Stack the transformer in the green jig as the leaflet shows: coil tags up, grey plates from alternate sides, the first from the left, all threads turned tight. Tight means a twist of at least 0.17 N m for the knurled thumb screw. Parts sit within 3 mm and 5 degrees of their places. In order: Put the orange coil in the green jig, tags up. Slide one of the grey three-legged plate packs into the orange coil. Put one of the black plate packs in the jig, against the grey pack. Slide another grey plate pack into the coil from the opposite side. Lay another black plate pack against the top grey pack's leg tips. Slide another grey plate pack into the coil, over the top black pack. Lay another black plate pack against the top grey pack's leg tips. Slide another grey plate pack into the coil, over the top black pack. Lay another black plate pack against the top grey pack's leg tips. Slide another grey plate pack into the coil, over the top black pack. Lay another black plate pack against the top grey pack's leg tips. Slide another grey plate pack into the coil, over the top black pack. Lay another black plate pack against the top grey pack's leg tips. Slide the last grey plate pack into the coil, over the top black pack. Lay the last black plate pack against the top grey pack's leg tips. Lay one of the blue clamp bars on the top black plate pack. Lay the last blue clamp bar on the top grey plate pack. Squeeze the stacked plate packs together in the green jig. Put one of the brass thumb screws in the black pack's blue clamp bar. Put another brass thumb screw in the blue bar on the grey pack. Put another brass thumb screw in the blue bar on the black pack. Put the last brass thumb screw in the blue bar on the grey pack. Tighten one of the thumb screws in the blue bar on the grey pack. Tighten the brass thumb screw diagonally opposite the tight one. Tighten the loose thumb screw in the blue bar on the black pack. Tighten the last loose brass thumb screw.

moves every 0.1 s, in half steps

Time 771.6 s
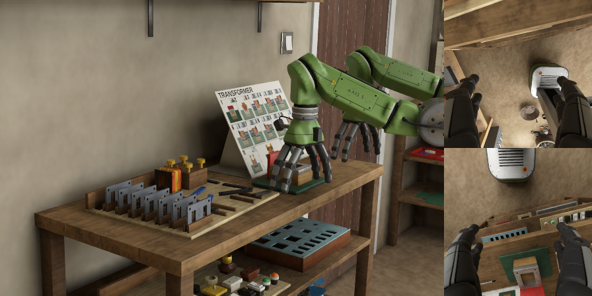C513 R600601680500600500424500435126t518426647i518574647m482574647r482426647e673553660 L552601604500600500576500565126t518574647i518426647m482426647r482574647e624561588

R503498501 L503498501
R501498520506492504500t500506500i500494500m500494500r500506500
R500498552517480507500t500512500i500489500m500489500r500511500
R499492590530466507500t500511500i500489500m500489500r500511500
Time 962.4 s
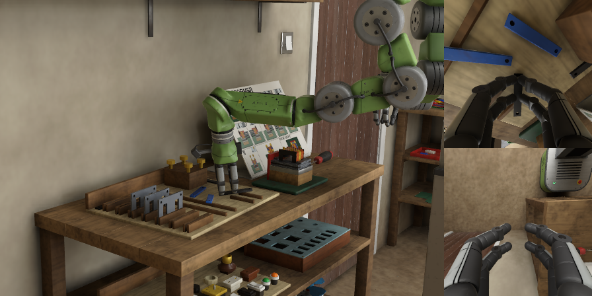C513 R652601809500600500440500420022t519481647i518519646m482519647r482481646e656567737 L509628675510598519487483598000t519507646i518491646m482491646r482510646e576559639

L502482499
L502468499
L504456500500508500500
L507446501503520501500
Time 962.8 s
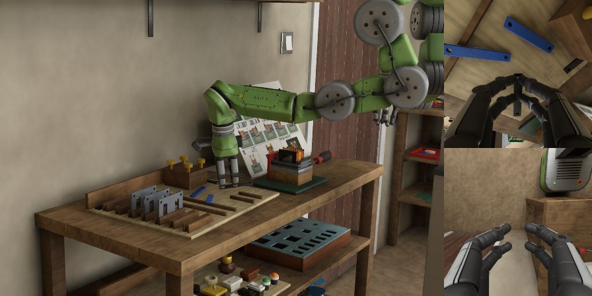C513 R652601809500600500440500420022t519481647i518519646m482519647r482481646e656567737 L510622675510598518489483598000t519507646i518491646m482490646r482510647e576558639

L513444507505534502500
L521444514505550502500
L531448520506562504500
L542456526507572505500
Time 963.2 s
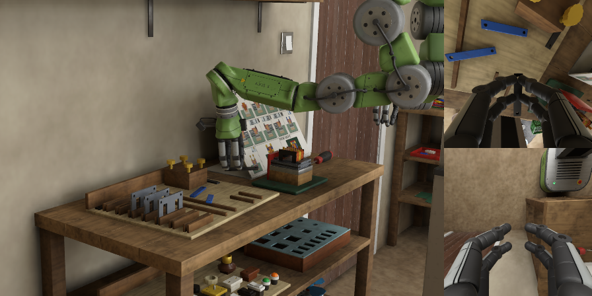C513 R652601809500600500440500420022t519481647i518519646m482519647r482481646e656567737 L514610679514597518524479595000t519507646i518491646m482490646r482509647e577554639

L550464531509576504500
L552468536508576503500
L553474538508578503500
L554478540508578503500
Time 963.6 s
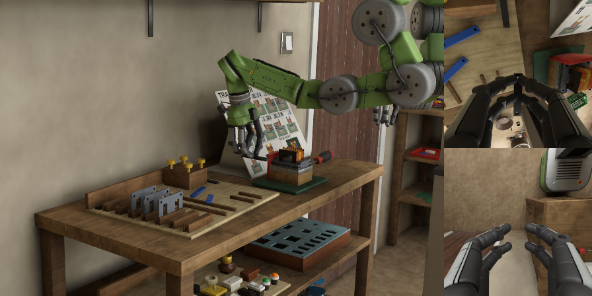C513 R653601809500600500440500420022t519481647i518519646m482519647r482481646e656567737 L526603686519597514573477564000t519507646i518491646m482490646r482509647e580555641

L553482542508576503500
L552484545509576504500
L551486546509576504500
L551486548508576503500
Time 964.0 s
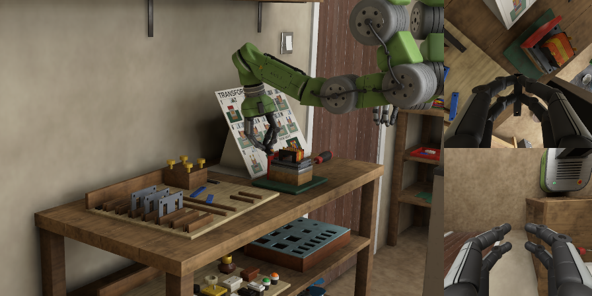C513 R652601809500600500440500420022t519481647i518519646m482519647r482481646e656567737 L537599696521597507597478512000t519507646i518491646m482490646r482509647e582555644

L552488550508576503500
L554490549509576504500
L556490548509574504500
L560490546509574504500
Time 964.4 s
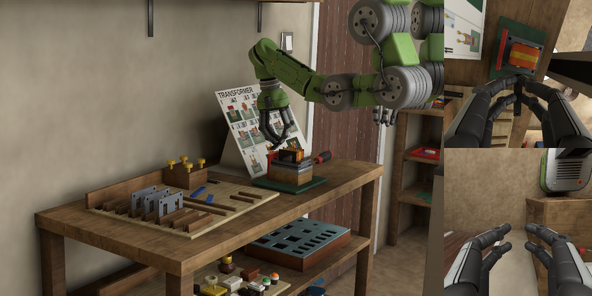C513 R652601809500600500440500420022t519481647i518519646m482519647r482481646e656567737 L547597706520598501590482461000t519507646i518491646m482490646r482509647e583554649

L561492545509574504500
L562492542508574503500
L563492540508574503500
L565494539509574504500
